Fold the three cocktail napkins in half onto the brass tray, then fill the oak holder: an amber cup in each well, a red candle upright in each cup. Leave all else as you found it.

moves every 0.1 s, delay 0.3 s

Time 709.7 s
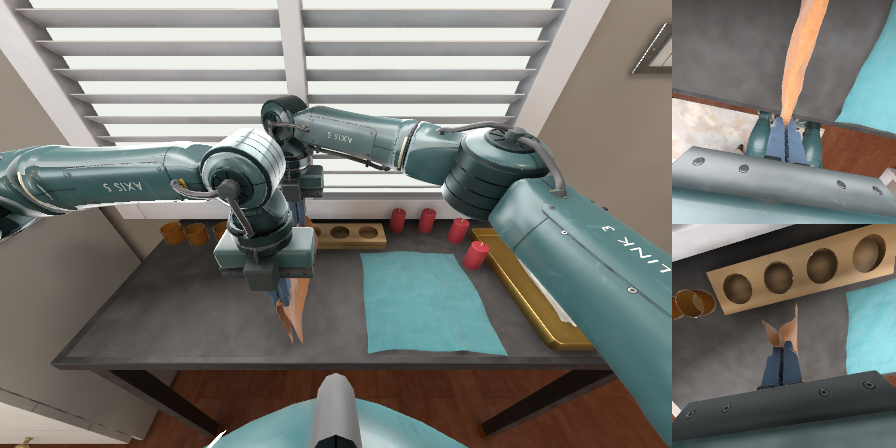C537 R480574350500600500600500500002e544526310 L479574303500600501600500500002e404527302 E500538

R504481505 L505481505
R505482506 L505482506
R505482506 L506482507
R505483507 L506483507
R506485507 L506484507
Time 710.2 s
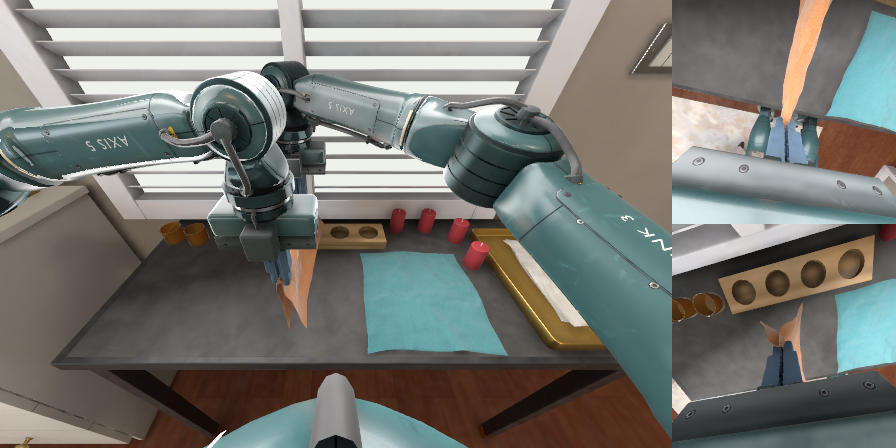C537 R481564351500600500600500500002e542521309 L481564305500600500600500500002e407522302 E500538

R505487506 L506487506
R504490504 L505490504
R503493503 L503493503
R502496502 L501496502
R500499501
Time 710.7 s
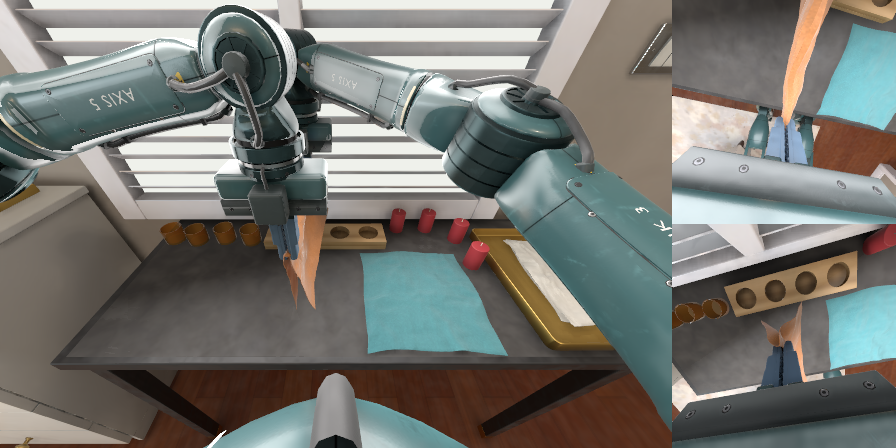C537 R484556355500600500600500500002e540518307 L484556308500600500600500500002e411518303 E500538

hold
hold
hold
B500499500
B500497500
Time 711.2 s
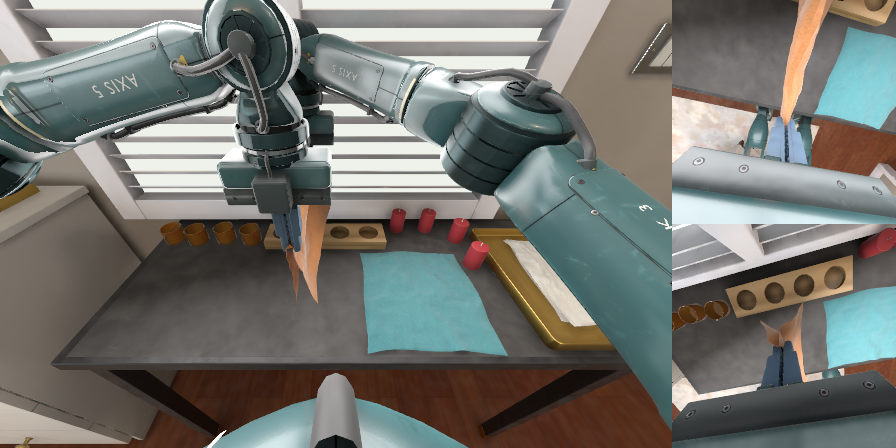C537 R485555355500600500600500500002e540517307 L484555309500600500600500500002e412518303 E500538

B500494500
B500491500
B500488500
B500485500
B501482500
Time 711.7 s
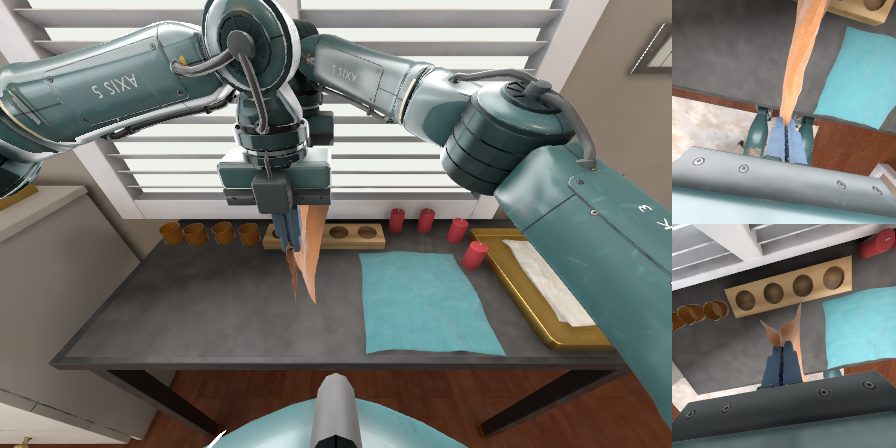C537 R485555355500600500600500500002e540518307 L484555309500600500600500500002e412518303 E500538

B501479500
B500477500
B500475500
B500473500
B501470500
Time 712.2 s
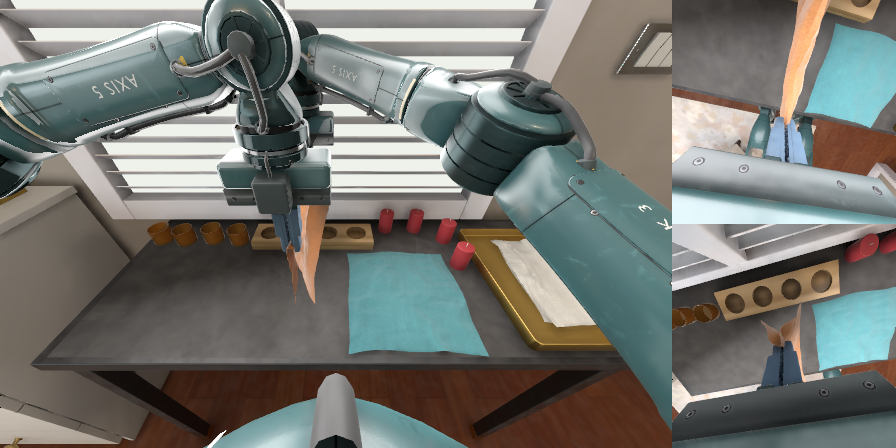C537 R485555355500600500600500500002e540518307 L484555309500600500600500500002e412518303 E500538

B501468500
B501466501
B500465501
B500464500
B501463500
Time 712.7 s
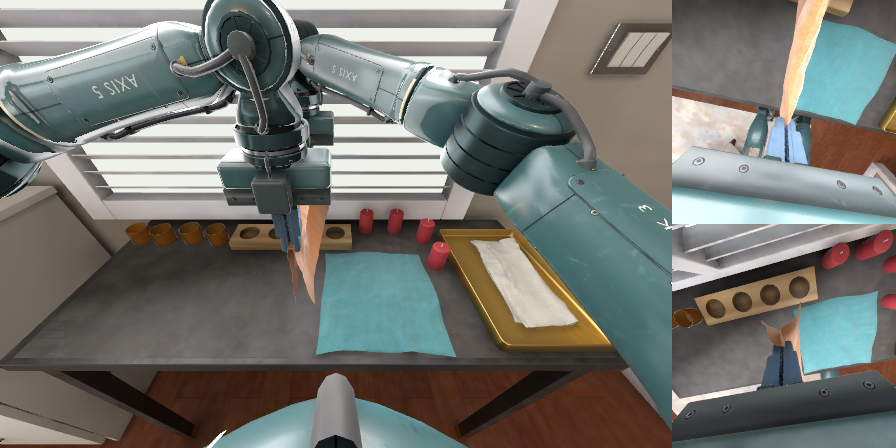C537 R485555355500600500600500500002e540518307 L484555309500600500600500500002e412518303 E500538

B501461500
B501461500
B501461500
B501461500
B500460500
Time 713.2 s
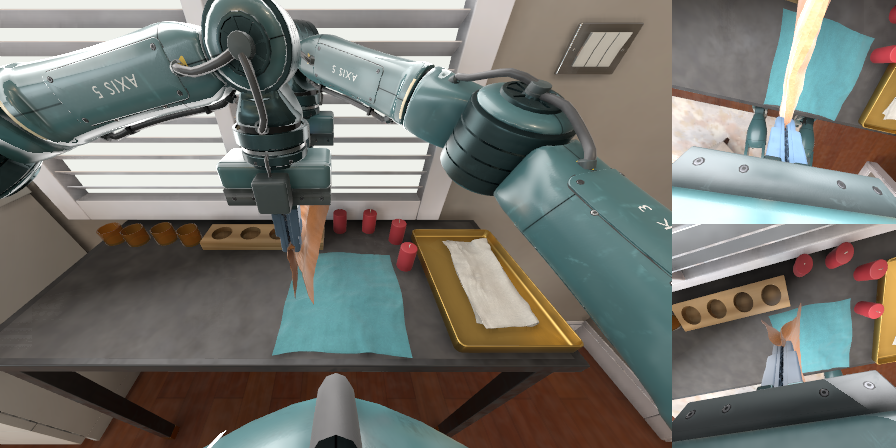C537 R485555355500600500600500500002e542518307 L484555309500600500600500500002e414518303 E500538

B500460500
B501460500
B501462500
B501463501
B500464501
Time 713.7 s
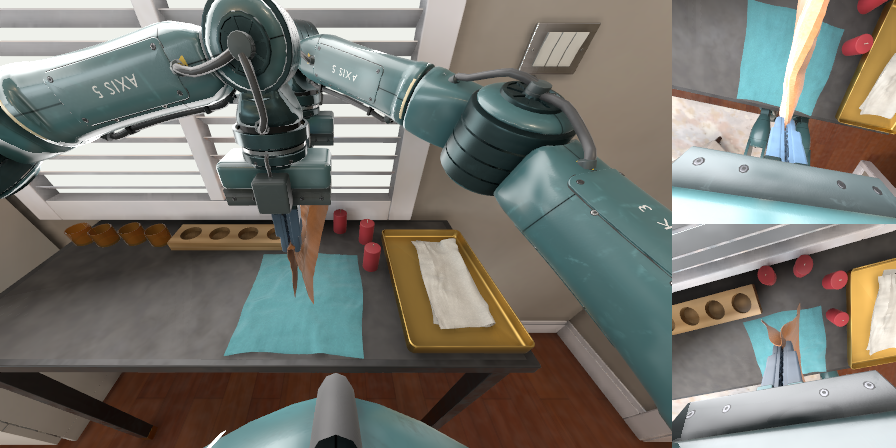C537 R485555356500600500600500500002e542518307 L484555309500600500600500500002e414518303 E500538

B500465500
B501466500
B501468500
B501470500
B500473500
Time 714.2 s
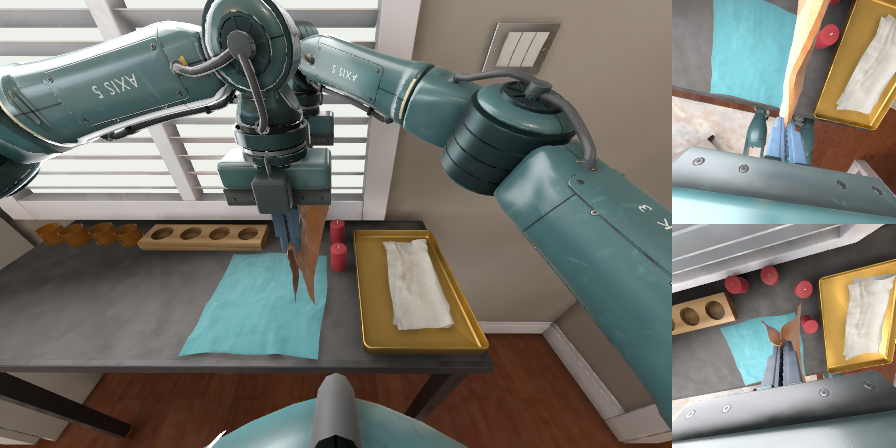C537 R485555356500600500600500500002e539518307 L484555309500600500600500500002e412518303 E500538

B500475500
B500477500
B501479500
B501482500
B500485500
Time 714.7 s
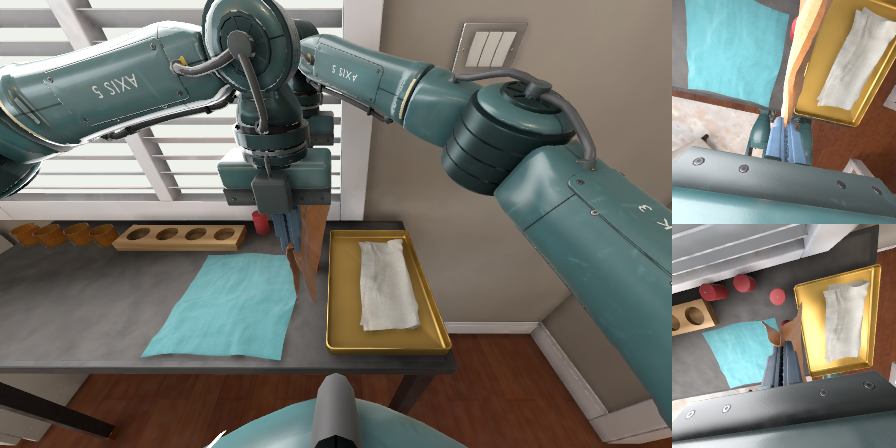C537 R485555355500600500600500500002e540518307 L484555309500600500600500500002e412518303 E500538

B500488500
B500491500
B500494500
hold
hold
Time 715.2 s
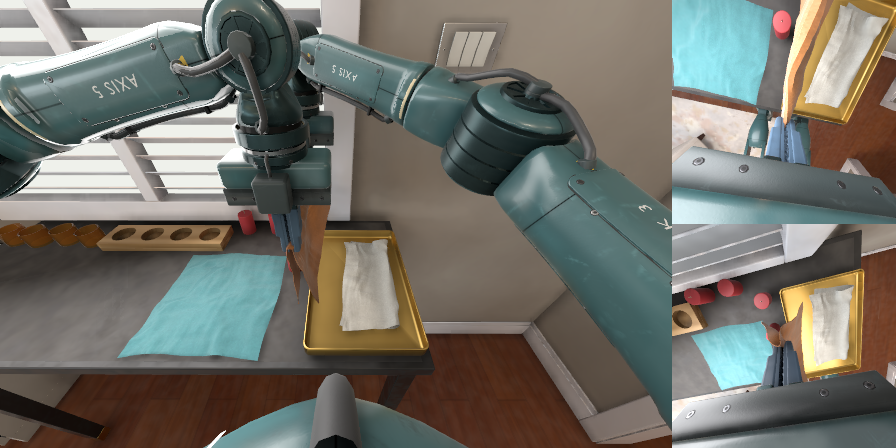C537 R485555356500600500600500500002e540518307 L484555309500600500600500500002e412518303 E500538

hold
hold
hold
hold
hold
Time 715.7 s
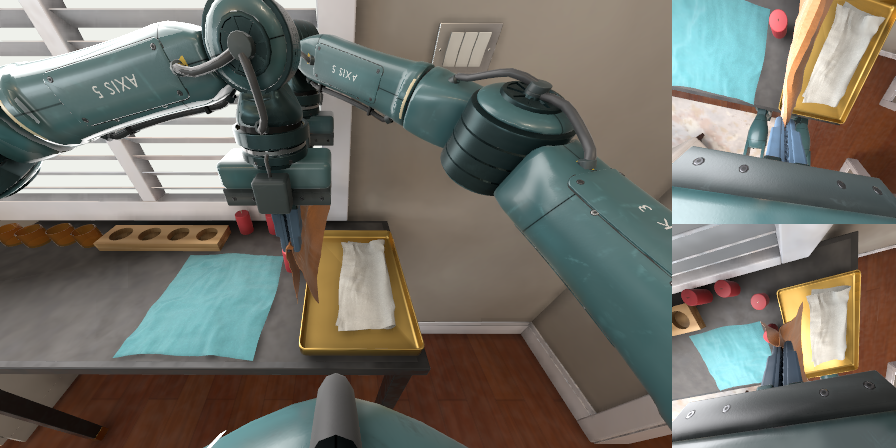C537 R485555355500600500600500500002e540518307 L484555309500600500600500500002e412518303 E500538

hold
R500504500 L500504500
R501509501 L500509501
R501514501 L501513501
R501515501 L501515501
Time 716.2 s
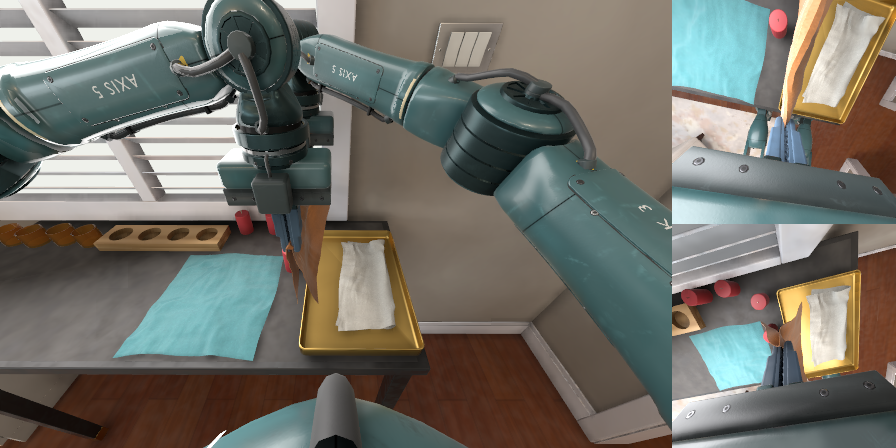C537 R485555355500600500600500500002e540518307 L484555309500600500600500500002e412518303 E500538

R501517501 L501518501
R501519502 L501519502
R501520502 L501520501
R501520501 L501520501
R502520501 L501520501500501500500
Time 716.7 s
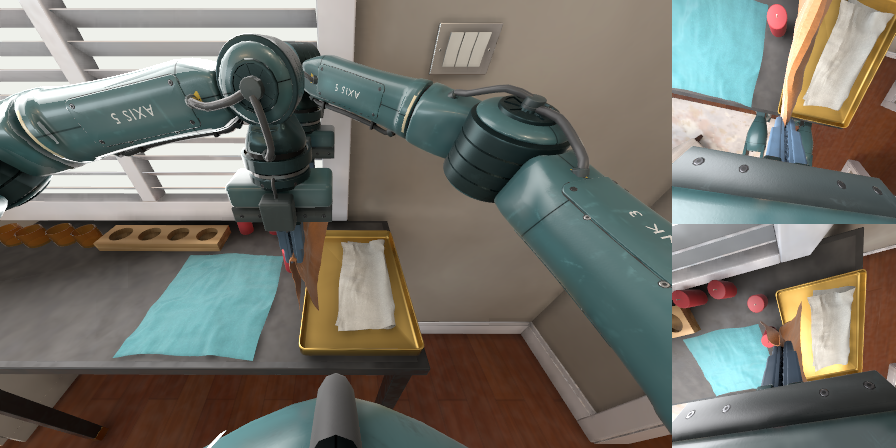C537 R485563356500600500600500500002e542522309 L485563309500600500600500500002e411523305 E500538

R502519501 L502519501
R502517501 L502517501
R502515500 L503515501
R504513500 L504513500
R506512500 L506511500
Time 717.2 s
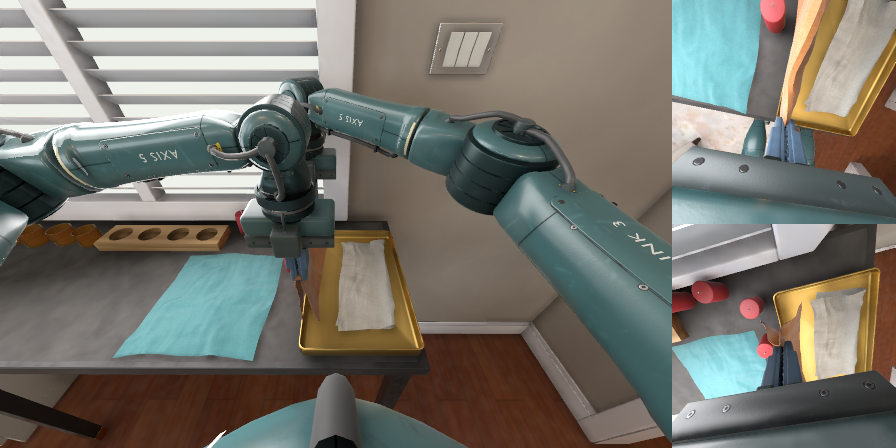C537 R486574357500600500600500500002e545527311 L486574310500600500600500499002e411528306 E500538

R509511501 L509510500
R511510500 L511510500
R514509500 L513509500
R514509500 L514509500
R514509500 L515509500500500499500e512500504
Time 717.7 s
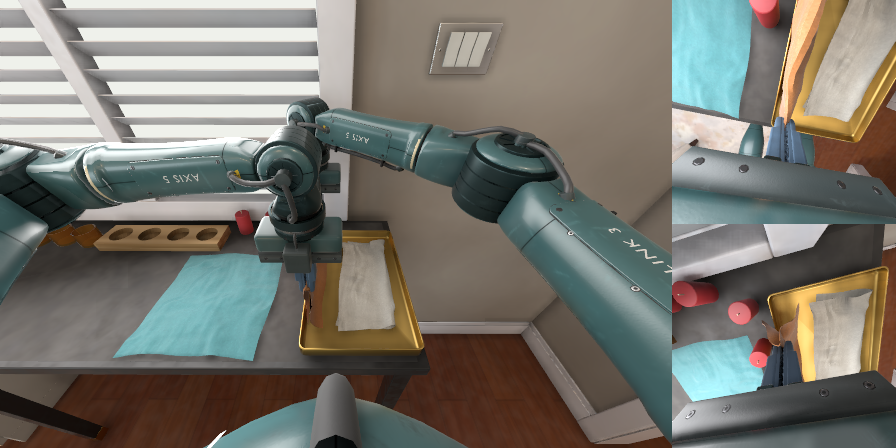C537 R489580357500600500600500500002e550530312 L489580310499600500600501499002e415531308 E500538

R514509500 L514509500e513502504
R513509500 L513508500e512503504
R513509500 L512509500
R512509500 L512509500
R512509500 L512509500
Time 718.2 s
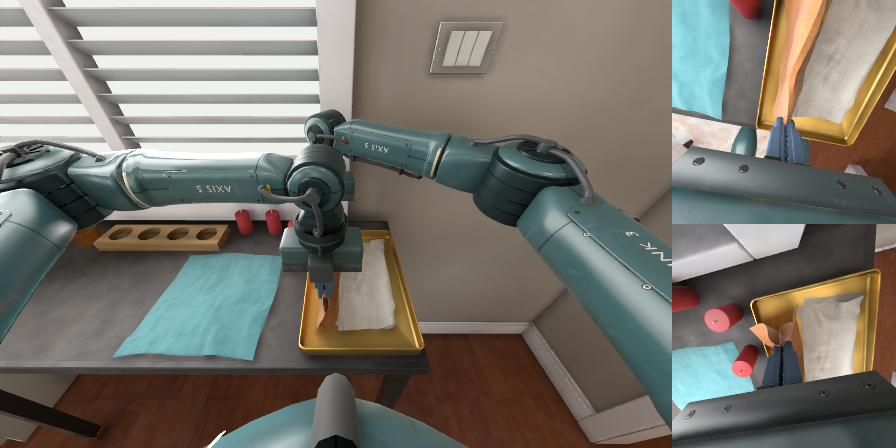C537 R497585357500600500600500500002e558533312 L496585310500600500600500499002e422533310 E500538

R512509500 L512509500
R512508499 L512509500
R512508500 L512508500
R512509500 L512508499
R511509500 L511509500
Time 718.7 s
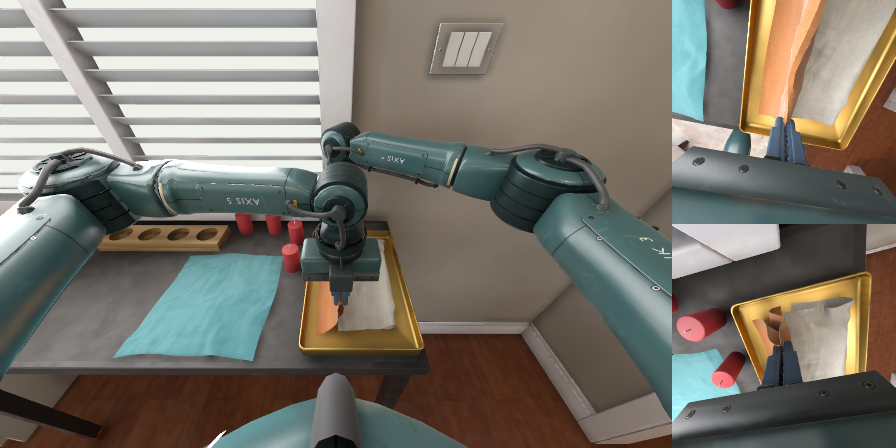C537 R503590357500600500600500500002e565535312 L503590310500600500600500499002e428535312 E500538

R510508500 L511509500
R510508500 L510508500
R511509500 L510508500
R511509500 L510509500
R510509500 L511509500
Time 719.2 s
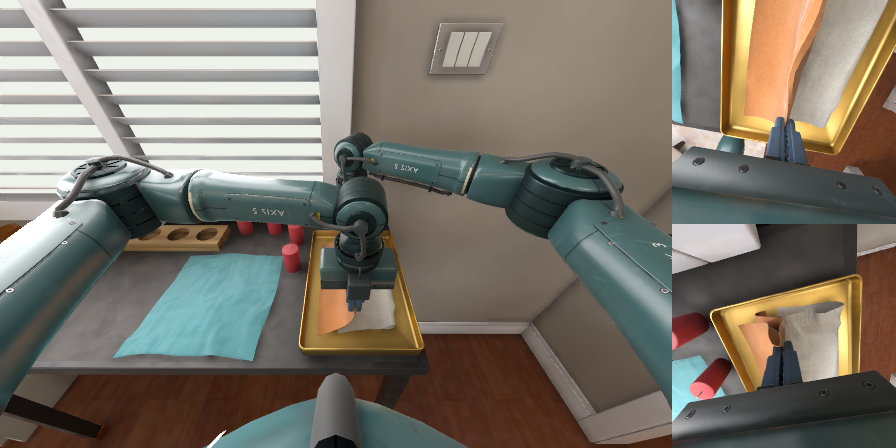C537 R510595357500600500600500500002e570537311 L510595310500600500600500499002e434538313 E500538

R510509500 L510509500
R510509500 L510508500
R509508500 L509508500
R507506500 L507507500
R505505500 L505505500
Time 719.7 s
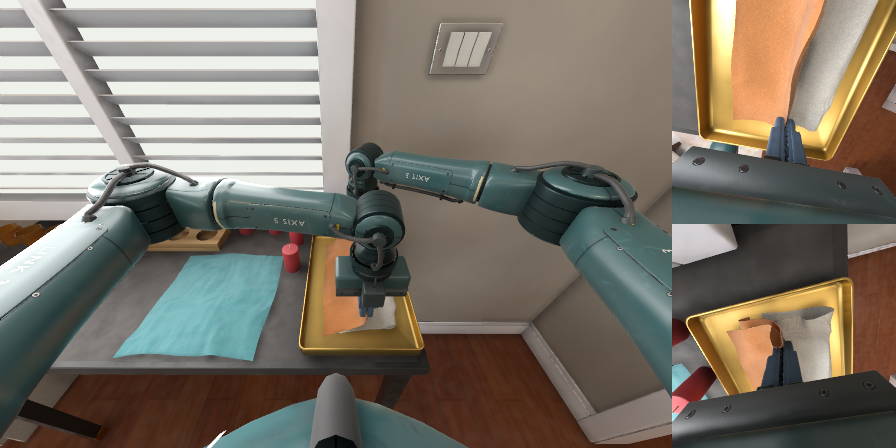C537 R515600356500600500600500500002e575540311 L514600310500600500600500499002e440540313 E500538

R504504500 L504504500
hold
hold
hold
R497497500 L497496500
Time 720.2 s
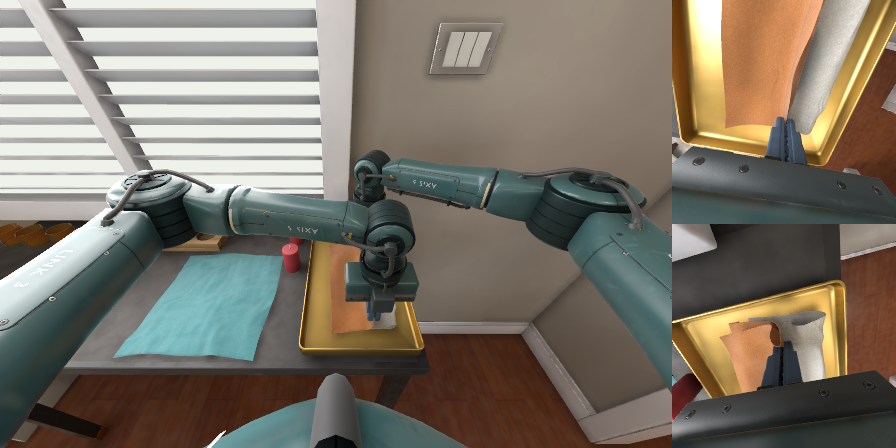C537 R518603356500600500600500500002e577541310 L518603310500600501600500499002e443542313 E500538

R494493500 L494492500
R491489500 L491490500
R489487500 L489488500
R488486500 L488487500
R488486500 L488486500
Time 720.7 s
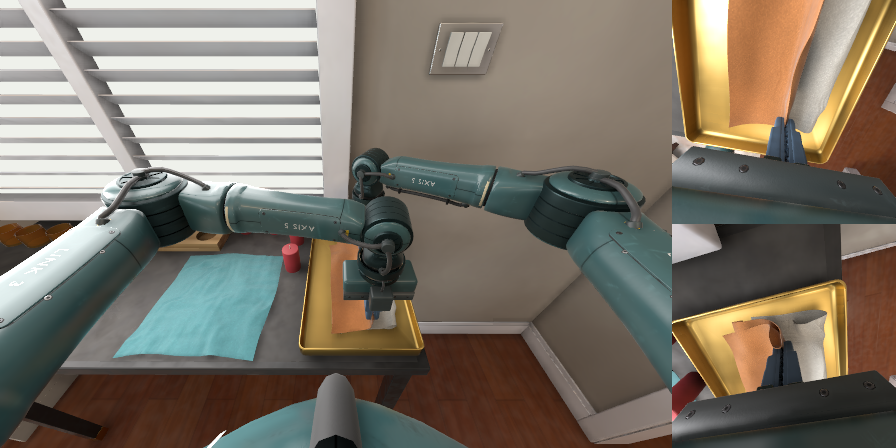C537 R515599356500600500600500500002e575540310 L515599310500600501600500499002e440540313 E500538

R487487500 L488487500
R488488500 L487487500
R487488500 L487488500
R487488500 L487489500
R486488500 L487489500
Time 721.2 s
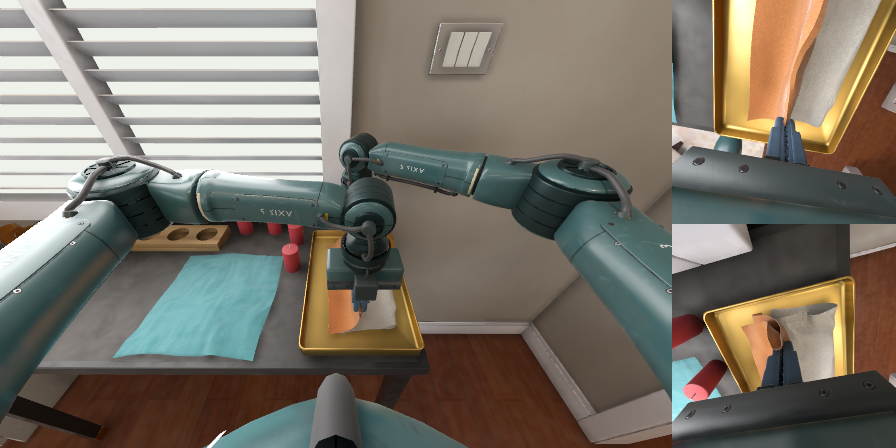C537 R509593356500600500600500500002e570536312 L509593310500600500600500499002e433537313 E500538

R486488500 L486488500
R486489500 L486489500
R488491500 L487490500
R491493500 L490492500
R493494500 L494495500
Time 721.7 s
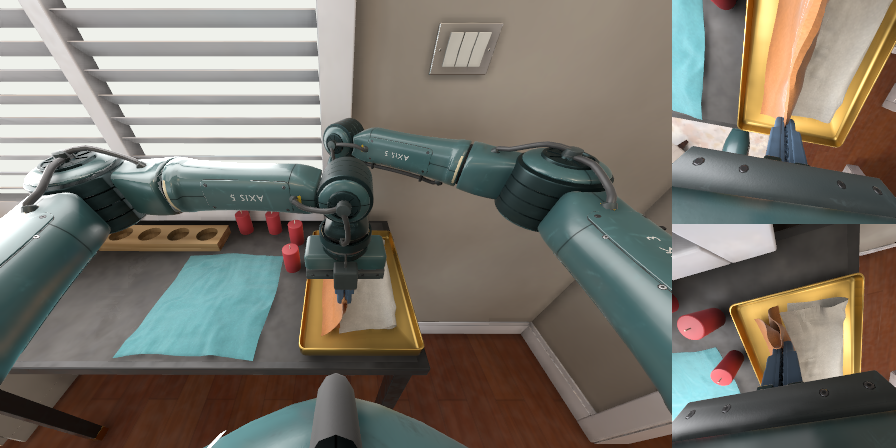C537 R502586357500600500600500500002e563533312 L502587310500600501600500499002e426534311 E500538

L497498500
hold
hold
L500500500
R499500500
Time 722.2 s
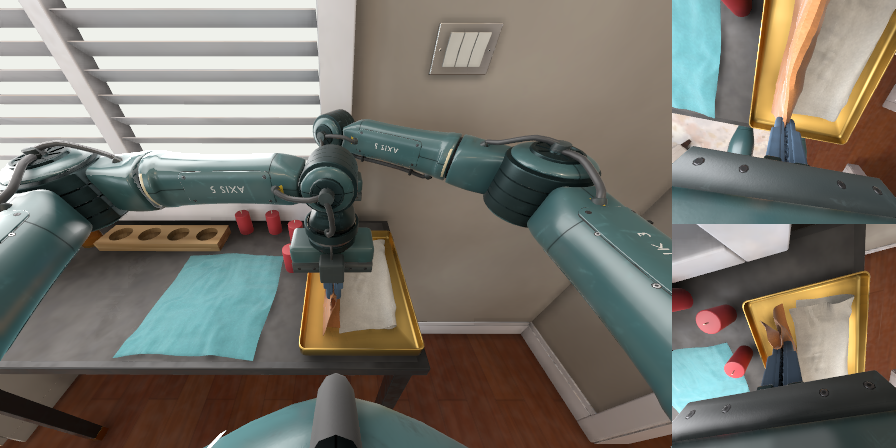C537 R499584357500600500600500500002e560532312 L498584310500600500600500499002e423532310 E500538

hold
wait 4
R502493500 L502493500
R505486501 L504486501
R507480501 L506480501
R508478501 L508478501
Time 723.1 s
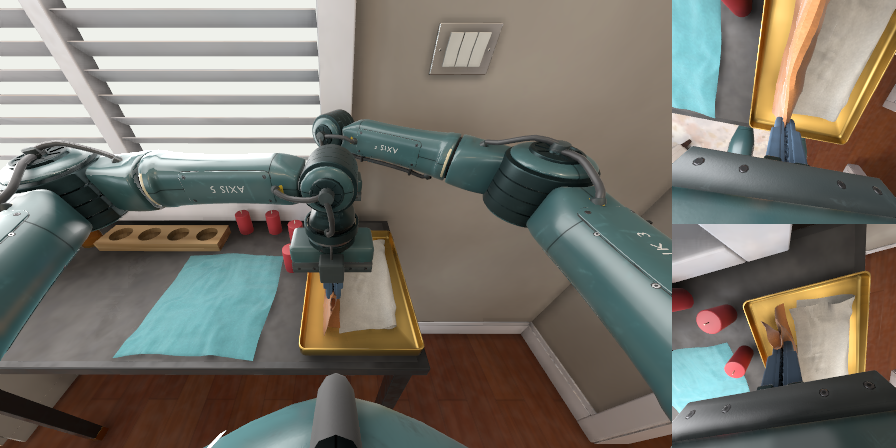C537 R499584357500600500600500500002e560532312 L499584310500600500600500499002e423532310 E500538

R509480501 L509480500
R511485500 L511485500
R514491500 L514491501
R517495500 L518495501
R523498500 L522498500
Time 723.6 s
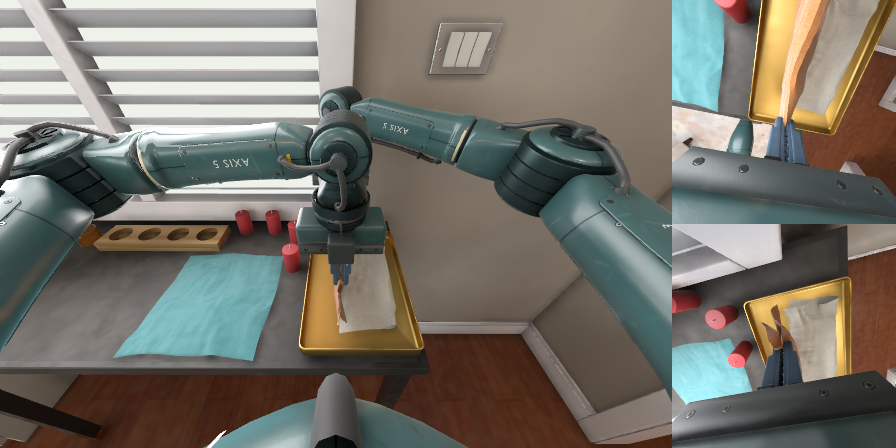C537 R503574357500600500600500500002e563527311 L503574310500600500600500499002e428527311 E500538

R526499500 L526499499
R528499500 L528499500500500500500
R527499500 L527499500
R524499500 L523499500
R519500500 L519500500
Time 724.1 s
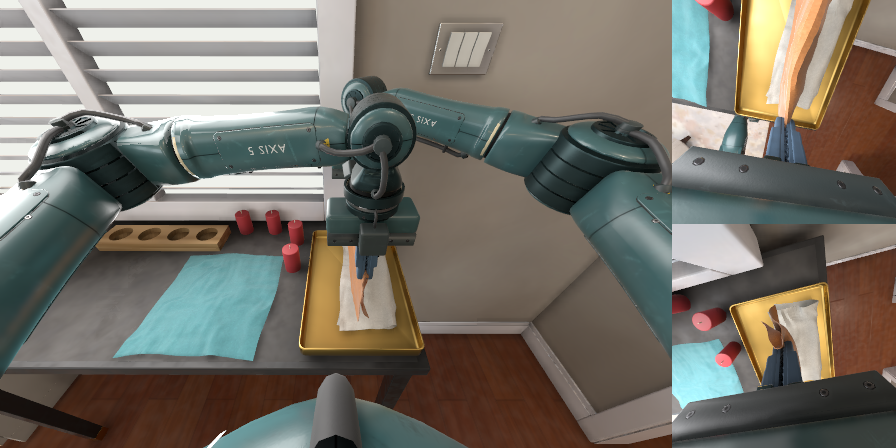C537 R514571357500600500600500500002e573527310 L514571310500600500600500499002e441525312 E500538

R514502500500501499500 L514502500
R511505500 L511505500
R509509500500500500500 L509509500
R507512500 L508512500
R505512500 L505512500
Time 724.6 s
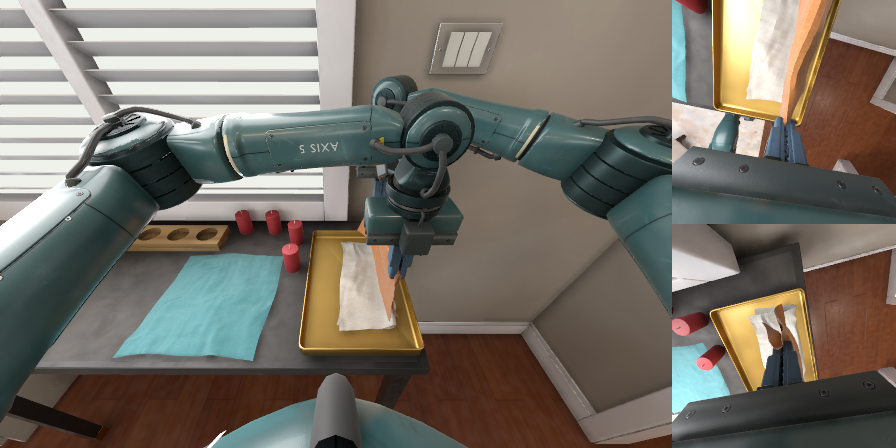C537 R525572357500600500600500499002e581527308 L525572310500600500600500499002e450525311 E500538

R503510500 L503510500
R501508500 L500508500
R498506500 L498506500
R495505500 L495505500
R492505500e494498502 L493504500
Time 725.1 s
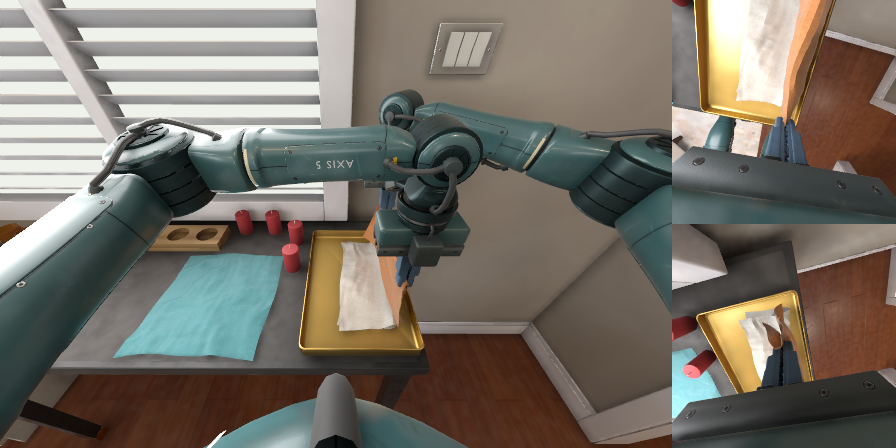C537 R528577357500600500600500499002e584530307 L528577310500600500600500499002e452528312 E500538

R491504500 L491504500
R489503500 L489504500
R488503500 L488504500
R487504500 L487503500e487497500
R486504500 L486503500e486498500
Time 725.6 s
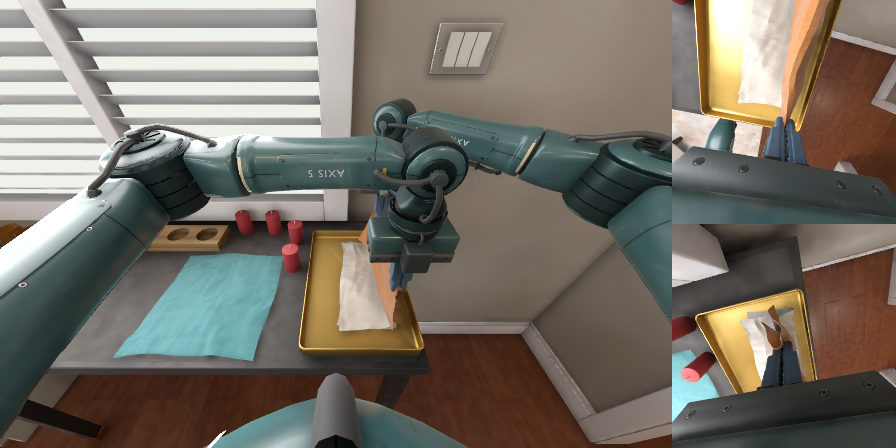C537 R524580357500600500600500499002e581530308 L523580310500600500600500499002e448529312 E500538

R486503500 L486503500
R486503500 L486504500
R487504500 L487504500
R488504500 L488504500
R489505501 L489504500
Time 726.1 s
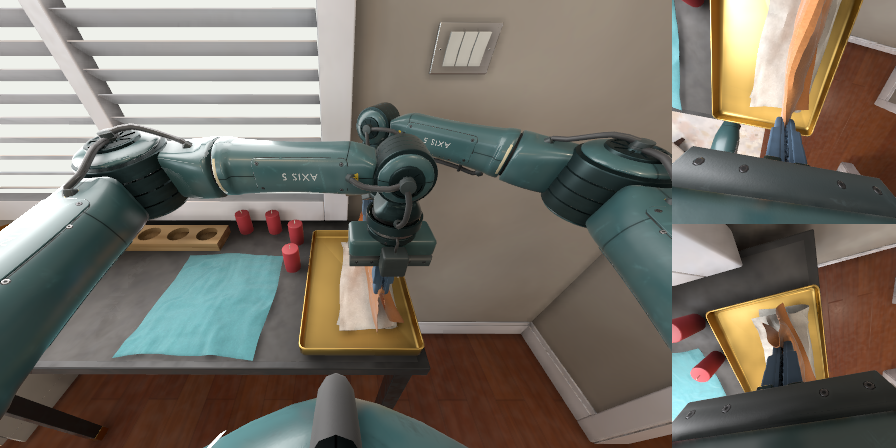C537 R516582357500600500600500499002e575531310 L516582310500600500600500499002e441529312 E500538

R489506501 L489505501
R489506500 L489506500
R489506500 L489507500
R490507500 L490507500
R492506500 L492506500
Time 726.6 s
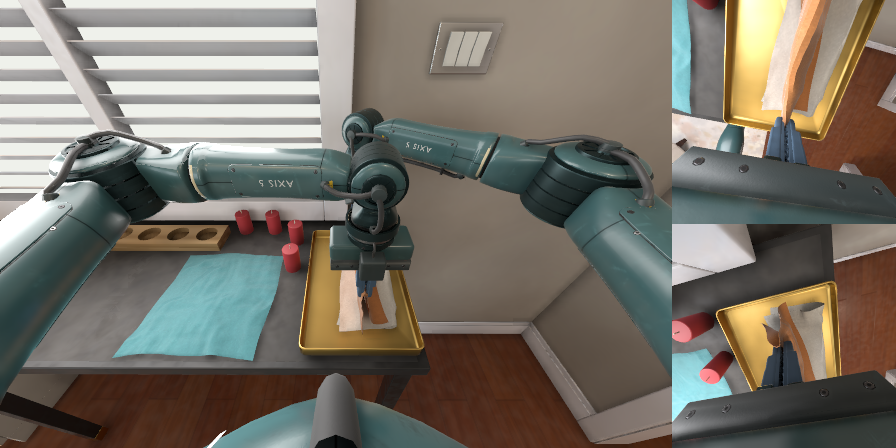C537 R510585357500600500600500499002e570532311 L510584310500600500600500499002e434531312 E500538

R495504500 L494504500
R497502500
hold
L500500500
hold
